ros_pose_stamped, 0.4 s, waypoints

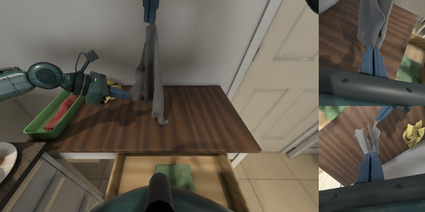R 478 23 1238, 5 15 -99, 33 93 16, 2. L 459 112 1017, 32 -78 -54, -93 -36 -3, 2. Base. Head 0 42. Camera 113 0 1280, 74 0 -67, 0 -100 0
right_pose: {position: {x: 0.4779, y: 0.0225, z: 1.2382}, orientation: {x: 0.170, y: 0.982, z: 0.077, w: 0.013}}
right_gripper: {position: 0.0017}
left_pose: {position: {x: 0.4593, y: 0.1115, z: 1.0169}, orientation: {x: 0.720, y: -0.501, z: 0.403, w: 0.262}}
left_gripper: {position: 0.0017}
base: {forward: 0.0000, left: 0.0000, turn_left: 0.000}
head: {pan: 0.000, tilt: 0.732}

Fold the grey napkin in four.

right_pose: {position: {x: 0.4729, y: -0.0025, z: 1.2282}, orientation: {x: 0.035, y: 0.997, z: 0.062, w: 0.019}}
right_gripper: {position: 0.0028}
left_pose: {position: {x: 0.4593, y: 0.1165, z: 1.0369}, orientation: {x: 0.730, y: -0.538, z: 0.347, w: 0.239}}
left_gripper: {position: 0.0028}
head: {pan: 0.000, tilt: 0.738}
